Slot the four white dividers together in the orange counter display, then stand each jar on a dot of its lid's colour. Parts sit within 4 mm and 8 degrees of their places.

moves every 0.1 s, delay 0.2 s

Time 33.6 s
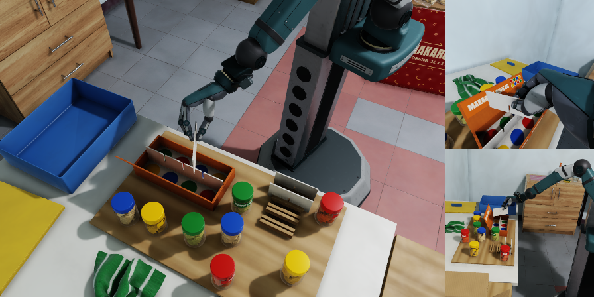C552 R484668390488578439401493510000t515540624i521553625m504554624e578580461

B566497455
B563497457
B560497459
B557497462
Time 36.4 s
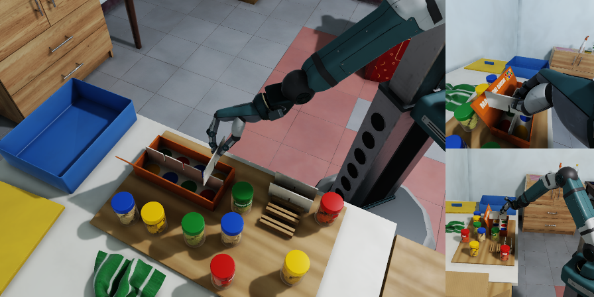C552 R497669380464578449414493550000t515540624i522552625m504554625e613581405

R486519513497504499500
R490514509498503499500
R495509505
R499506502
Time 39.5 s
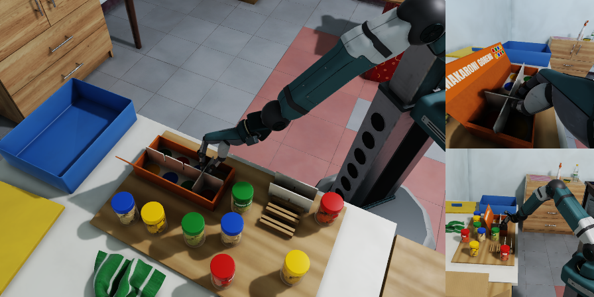C552 R489698386464578449417498555000t515539624i521553625m504554625e597599405

R501479500t500496500
R502469499501499500500i500504500m500503500
R504465497t500498500i500503500m500502500
R509470492501498500500i500503500
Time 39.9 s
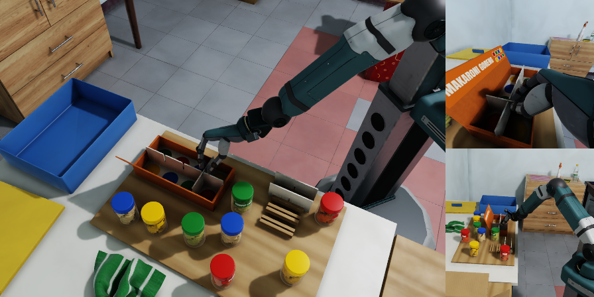C552 R489695386464578449417498555007t515535624i522556625m504558625e599596406

R516477486502496500500
R526485476503494500500
R535491468503491500500i499501500
R538496466504490500500
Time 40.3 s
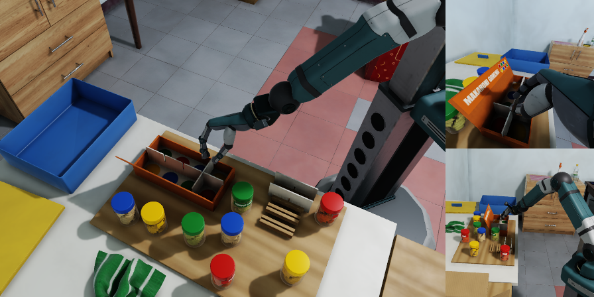C552 R494681383466579450415496552013t515533624i522561625m504561625e606587405

R536498467504490499500
R529499473503492499500
R520500481501495500500
R510500489501497500500
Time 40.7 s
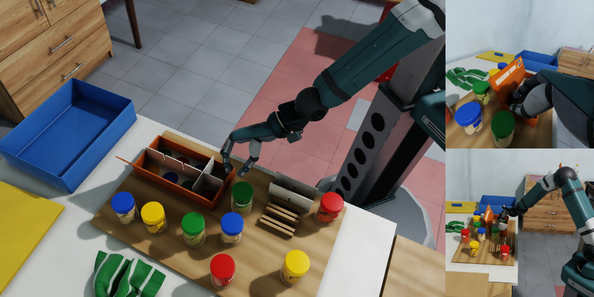C552 R509678370473582450408494540013t515533624i521562625m504561625e615579401

R503500495
hold
hold
hold
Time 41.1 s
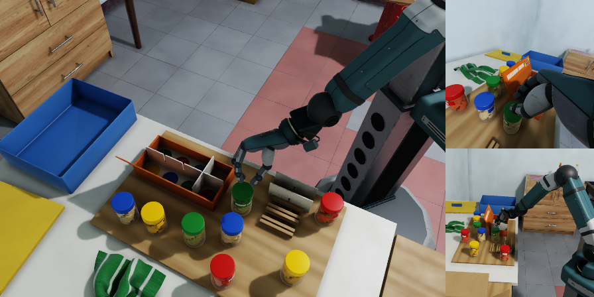C552 R515678365475583450406493535014t515533624i521562625m504561625e617577399

hold
B499500502
B495500505
B489500511
B482500516
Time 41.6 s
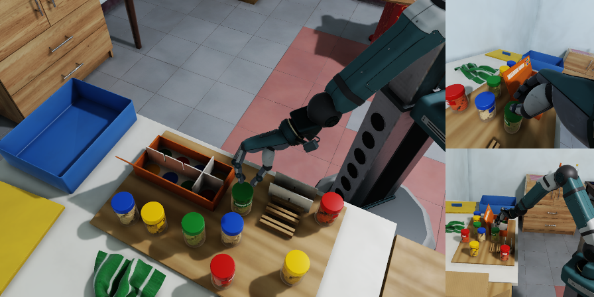C552 R515678364476583450406493534014t515533624i521562625m504561625e617577399

B477500521
R500500500 B472499527
B466499533
B461499536
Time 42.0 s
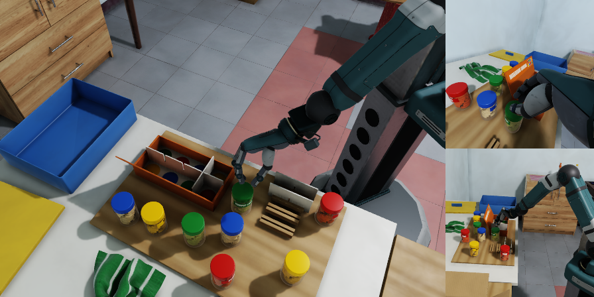C552 R515678364479583449405493529014t515533624i521562625m504561625e616577404

B456499540
R500500499 B452498546
B448498551
R500500500 B444497554
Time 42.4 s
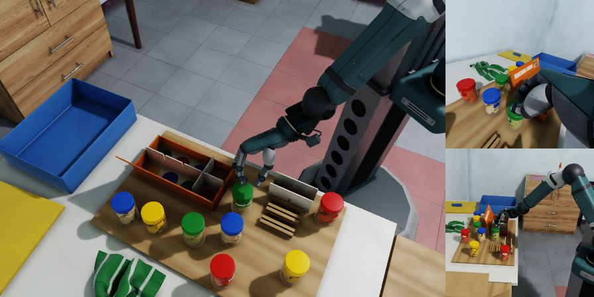C552 R517678363485583447402493517014t515533624i521562625m504561625e612577414

B440497558
B437496560
B434496562
R501500499 B432496564
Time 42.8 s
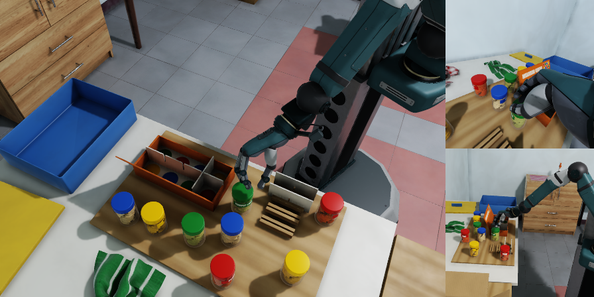C552 R519678362494583445400493500014t515533624i521562625m504561625e604577428

B431496566
B429495568
R500500499500500500500 B428495569
B428495568
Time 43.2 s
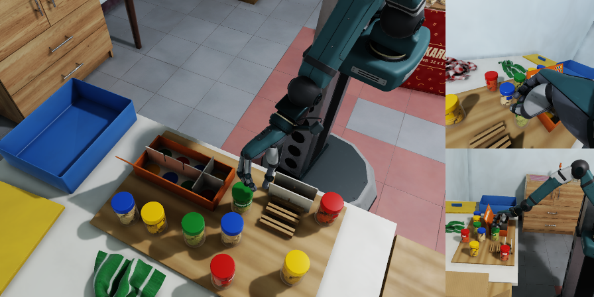C552 R522678361506583445402493480014t515533624i521562625m504561625e592577443

B428495568
B428495568
B429495566
B431495565
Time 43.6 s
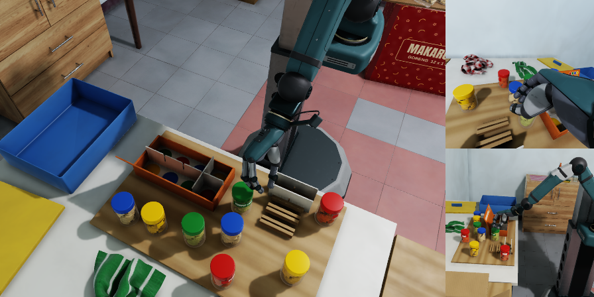C552 R525678360518583447409493459014t515533624i521562625m504561625e576577455

B433495563
R500500500 B435496560
B438496557
B442496556
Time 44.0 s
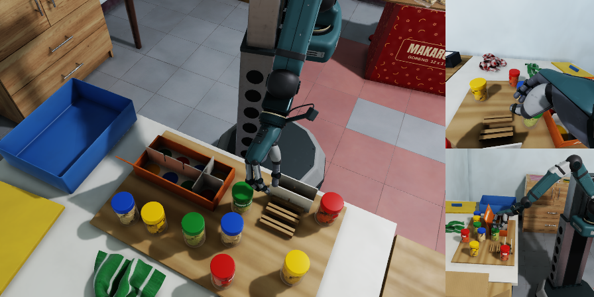C552 R528678360528583452419493441014t515533624i521562625m504561625e558577464

B445496552
B449497546
B453497541
R500500500 B458498537
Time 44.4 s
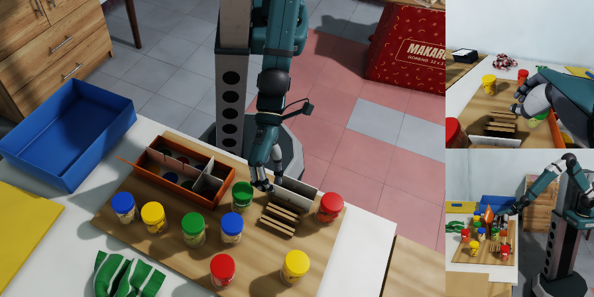C552 R530678361536583458431493428014t515533624i521562625m504561625e541577469

B463498532
B468498527
B473499521
R500500500 B479499514
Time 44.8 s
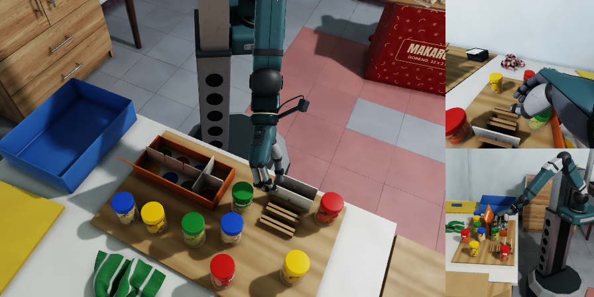C552 R532678362541583462440493420014t515533624i521562625m504561625e529577470

R499500500 B485499510
R500500500 B491499506
B496499502
hold
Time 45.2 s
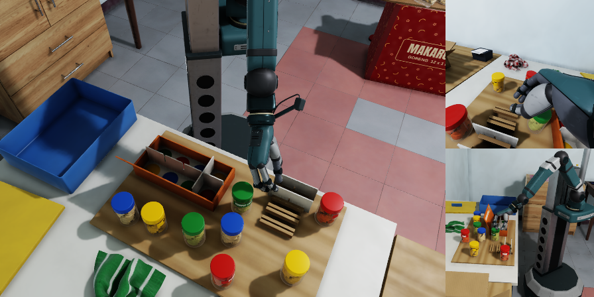C552 R531678362543583464444493417014t515533624i521562625m504561625e522577470

hold
hold
R505507504500499500500 B500500500
R510514508500497501500
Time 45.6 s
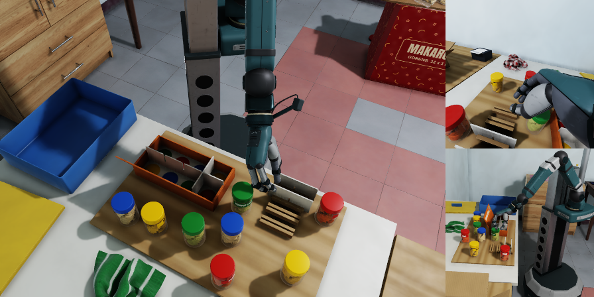C552 R530678362543583464444493417014t515533624i521562625m504561625e521577470

R515521511500496502500
R518526514501495502500
R516523513501496501500
R512516509500497501500
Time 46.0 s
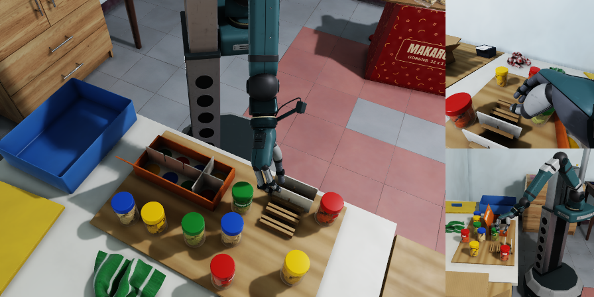C552 R535685366543584466448492415014t515533624i521562625m504561625e522579468

R507509505
hold
hold
hold
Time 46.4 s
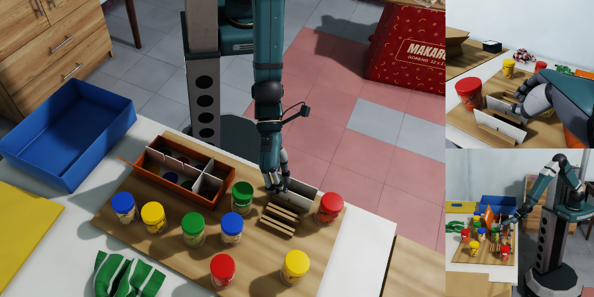C552 R539691369543585468451492413014t515533624i521562625m504561625e524581466

R501506500
R501513500
R500516500
R500515500t500504500i500495500m500496500
R500511501
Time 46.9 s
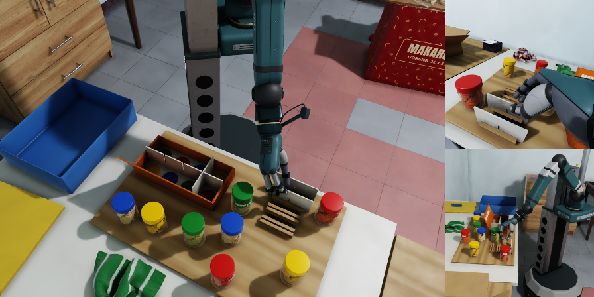C552 R539694369543585469452492413014t515533624i521562625m504561625e524583464

R500506500t500504500i500495500m500496500
Rt500504500i500495500m500496500
Rt500504500i500495500m500496500
Rt500504500i500495500m500495500
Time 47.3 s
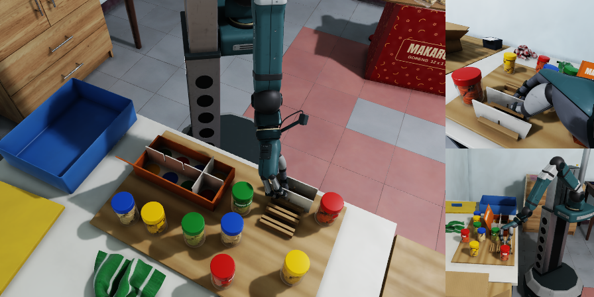C552 R539699369543585468452492413006t515536624i521557625m504557625e525585461

Rt500501500i500498499m501500500
Rt501505498i500496498m500500499
Rt501510496i500494497m500499498
R500499500t501511496i500493497m500497499
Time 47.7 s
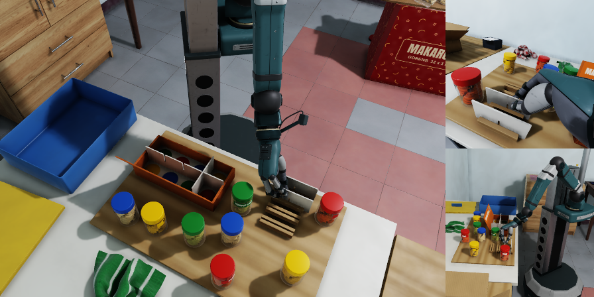C552 R539699369543585468451492413000t515538625i521553626m504554625e525585461

R500491501i499493497
R500481500
R498469499500501499500
R494462499
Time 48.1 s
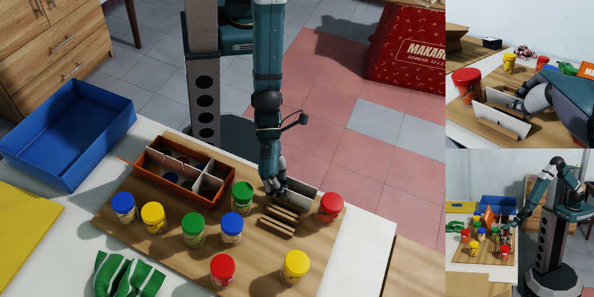C552 R539698369543585469451492413000t515540624i521553625m504554625e525584462

R486458497500503500500
R477458494500504500500
R469466492500505500500
R465476492500506500500
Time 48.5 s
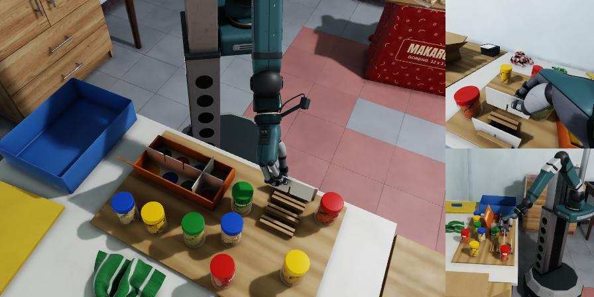C552 R536682368543584467449492414000t515540624i521553625m504554625e523576471

R469486493500505500500
R478495495500504500500
R488499497
hold
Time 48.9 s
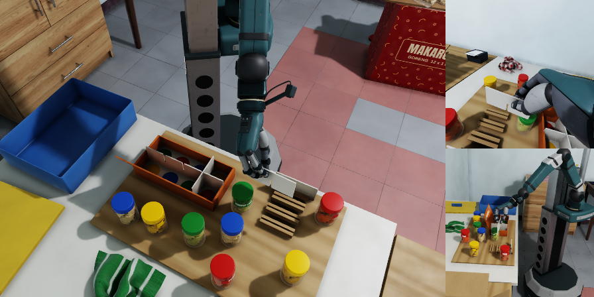C552 R524671365540584464443492418000t515540624i521553625m504554625e519573476

hold
R499500500
hold
R500500500500500500500
B501500499
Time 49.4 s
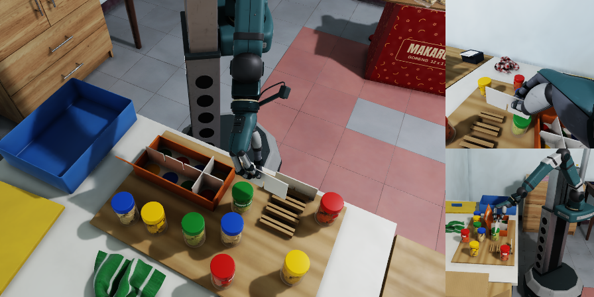C552 R519670364539584463440492420000t515540624i521553625m504554625e518573476

B505500495
B511500489
B517500483
B523500479
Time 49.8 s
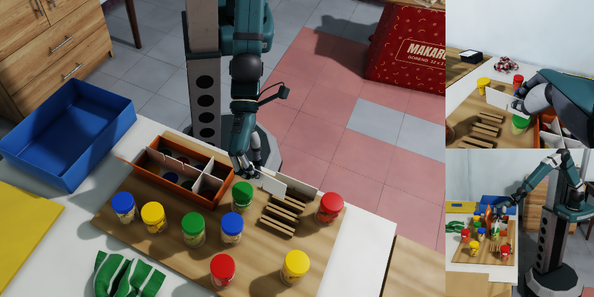C552 R519670364538584463439492421000t515540624i521553625m504554625e518573476

R499500500 B529499474
Rm500497498 B534499469
B539499464
B543499459
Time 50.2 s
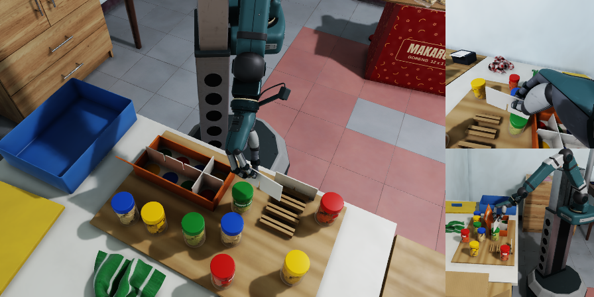C552 R517670365535584460433492426000t515540624i521553625m504554625e525573476

B548498453
R500500500 B552498448
B556497444
R500500500 B560497440
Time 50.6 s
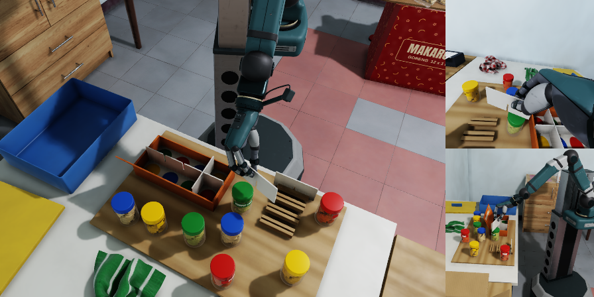C552 R516670366530584455424492436000t515540624i521553625m504553625e538573475

B563496438
B565496436
B567496434
R499500500 B570496432
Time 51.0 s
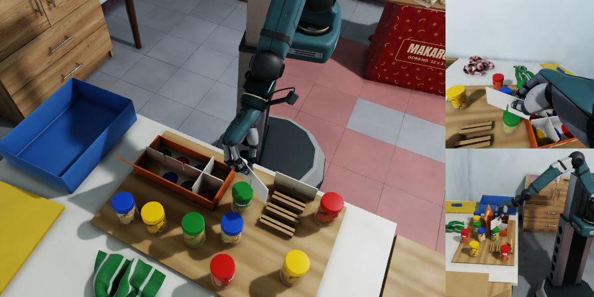C552 R513670367520584450413492451000t515540624i521553625m504553625e555573471

B571495429
B572495428
B572495429
B572495429
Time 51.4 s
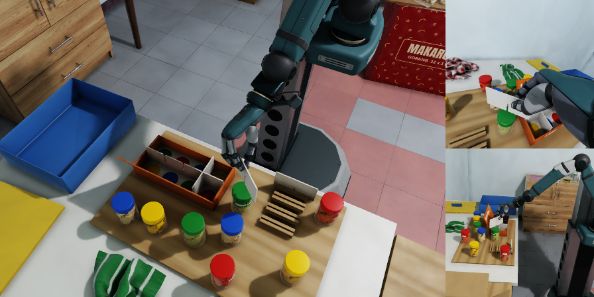C552 R511670370509584447405492471000t515540624i521553625m504553625e574573462

B572495429
B570495431
B569495432
B567495434
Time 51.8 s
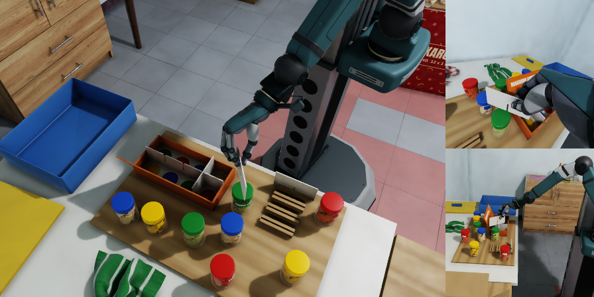C552 R510670372499584446401492490000t515540624i521553625m504553625e591573449

B565495437
B562496440
B559496444
R500500500 B556496447
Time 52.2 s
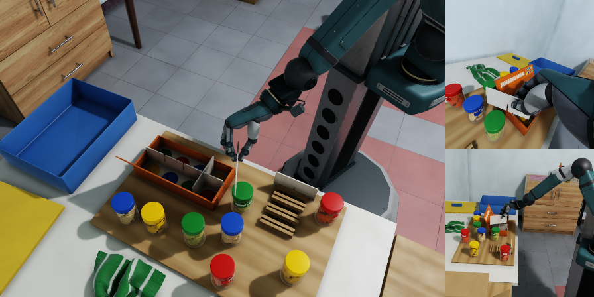C552 R509670376486584448401492514000t515540624i521553625m504553625e604573433

B552497452
B547497458
B542498462
R500500500t500510497i500494498 B537498467
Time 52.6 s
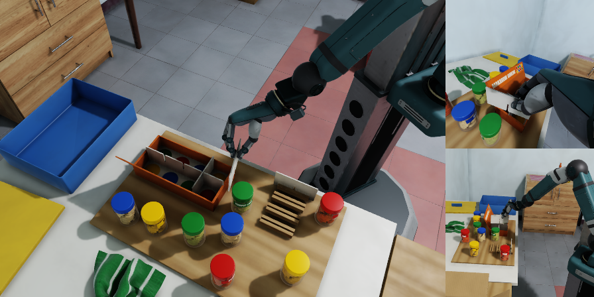C552 R509670378478584451405492530000t515540624i521553625m504553625e612573418

B532498472
B527499478
B521499486
R500500500 B516499490
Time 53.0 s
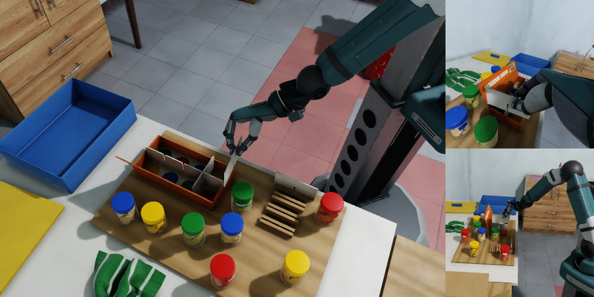C552 R508670381472584454409492541000t515540624i521553625m504554625e616573407

B510499493
B504500497
hold
hold
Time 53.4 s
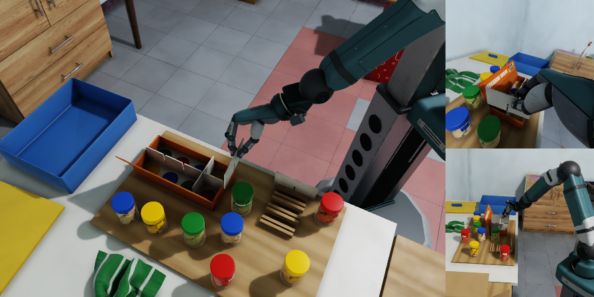C552 R509670379471584455410492543000t515540624i521553625m504554625e618573402

hold
hold
hold
hold
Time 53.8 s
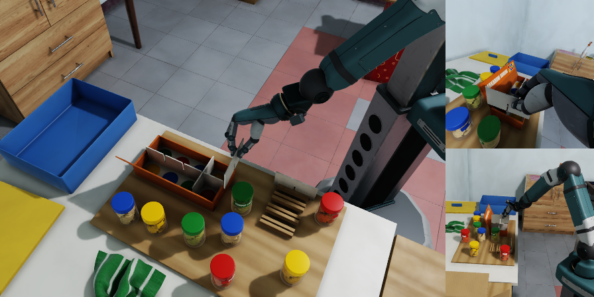C552 R509670379471584455410492543000t515540624i521553625m504554625e618573402

hold
R493502503500501500500
R484504507
R474508511500502500500
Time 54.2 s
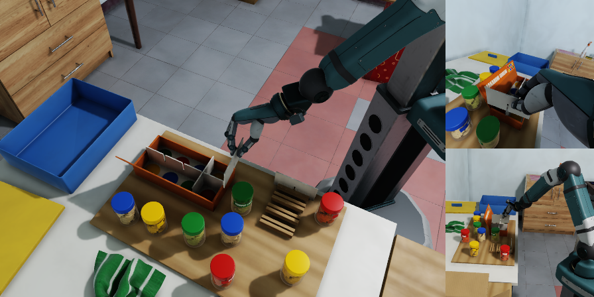C552 R508670380471584455410492544000t515540624i521553625m504554625e618573402

R466510514500503500500
R461511517500503500500
R459511518500503501500
R461511517500503501500
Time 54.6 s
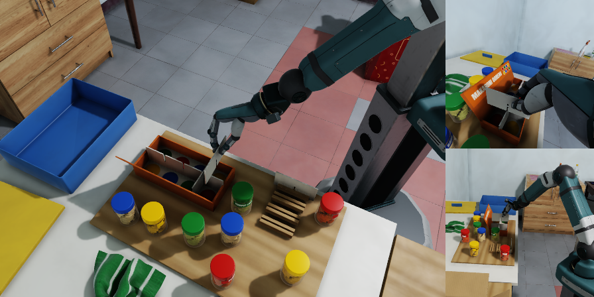C552 R496674385470585456412493547000t515540624i521553625m504554625e610579403

R464510516500503500500
R473507513
R482505509500502501500
R491504506
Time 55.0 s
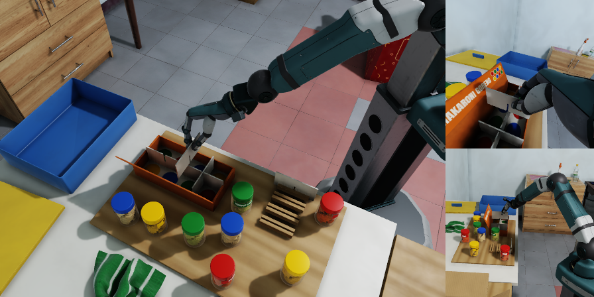C552 R479679392468585458414493551000t515540624i521553625m504554625e599591405

R497504503
R500503501
R501502500
hold
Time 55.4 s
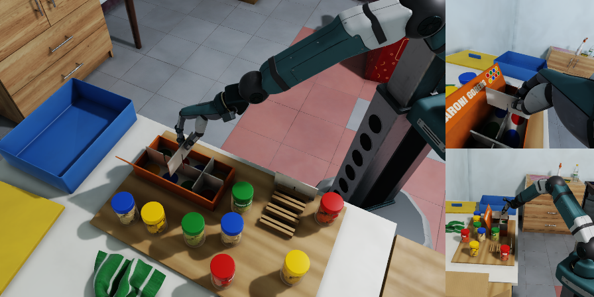C552 R476680393467585458415492552000t515540624i521553625m504554625e595595406

R500501500
hold
hold
hold
